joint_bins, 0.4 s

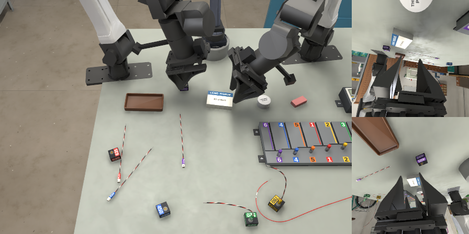R joints 55 -23 136 47 85 -16, 181 -127 65, 14 33 -93, -95 32 -2, 42. L joints 47 -2 125 24 59 -37, 252 5 71, -4 -69 -72, 100 -6 0, 42. Camera 786 -217 692, -61 8 -79, 13 99 -1

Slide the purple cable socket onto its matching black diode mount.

82 171 96 120 157 196 141 139 127 128 127 134 136 142
